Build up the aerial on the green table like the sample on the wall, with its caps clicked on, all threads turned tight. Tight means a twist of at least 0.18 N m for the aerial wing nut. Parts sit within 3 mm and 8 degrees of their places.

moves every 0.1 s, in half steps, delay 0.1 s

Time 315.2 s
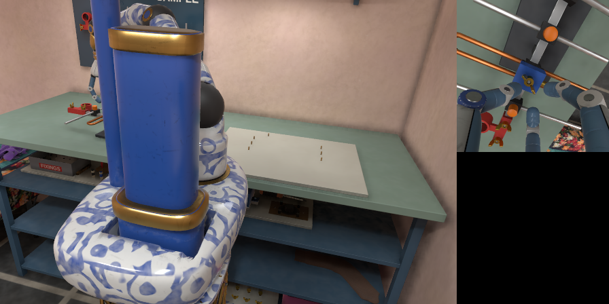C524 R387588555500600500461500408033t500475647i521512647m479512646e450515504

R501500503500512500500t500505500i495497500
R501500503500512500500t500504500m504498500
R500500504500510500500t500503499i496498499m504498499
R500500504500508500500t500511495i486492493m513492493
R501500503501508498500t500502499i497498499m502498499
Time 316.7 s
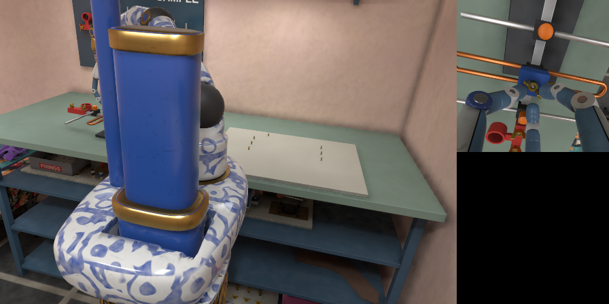C524 R388590557500600500442500418020t500482646i515509647m485509646e448517504

R501500507501596498500
R506500507501602498500
R507500505500604500500
R507500505500604500500
R507500503499602497500i497500499
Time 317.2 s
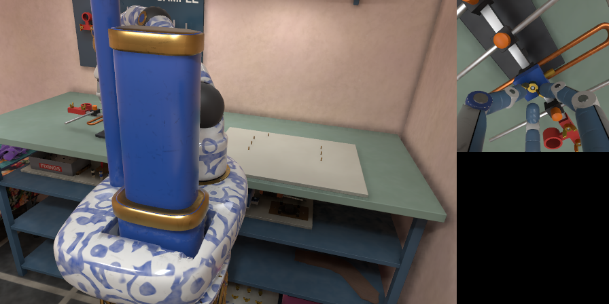C524 R389591559500600500400500494021t500482646i517509647m485509646e447517503

R508500501501598498500
R506500500501580498500i497501499
R504498500500562500500i496501499
R503500499500554500500
R503500497500552500500i495501499
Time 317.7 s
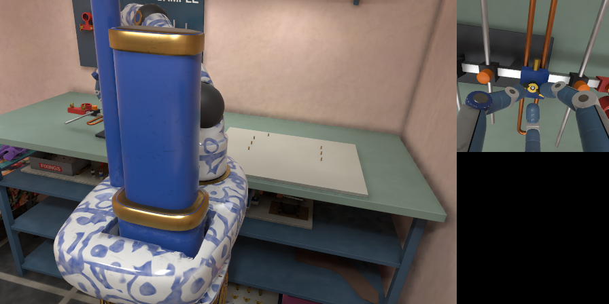C524 R391591559500600500427500568021t500482646i518509647m485509646e445515501

R503500497500552500500t500500501
R503500499501552498500i494501499
R501500496501552498500
R501500496500554500500
R501500496500554500500i493502498
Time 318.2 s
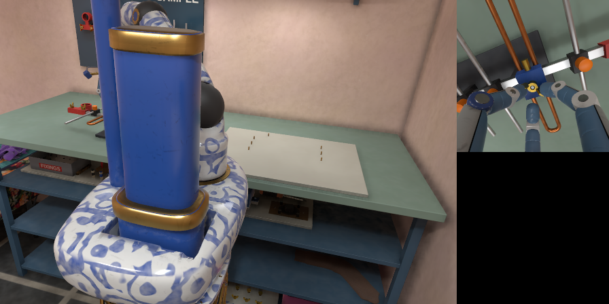C524 R392591559500600500469500595021t500483647i518508647m485509646e444513499

R501500496500550500500t500498500i492502498
R501500498500538500500
R498500499500526500500t500497500i490502497
R498500499501520498500
R496500499500518500500i489503497
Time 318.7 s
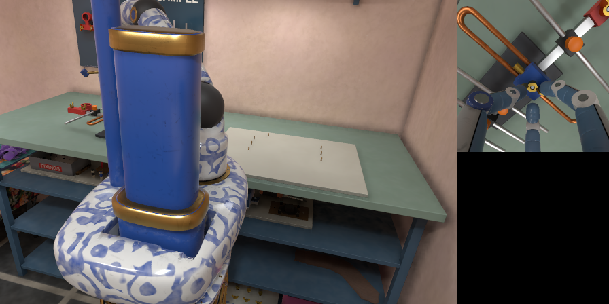C524 R392591558500600500507500600021t500483646i519508647m484509646e443512497

R496500499500518500500i488503497
R500500500500496500500t500497501i488504496
Ri487504496
hold
Rt500496501i487503496
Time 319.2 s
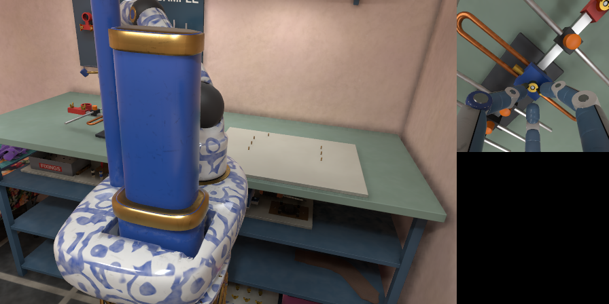C524 R392591558500600500512500599021t500483646i518509647m484509646e443511497

R499500502
R499500502500488500500t500494502i488504496m498501500
R496500505500458500500
R495500507500446500500t500494502
R499500504500466500500
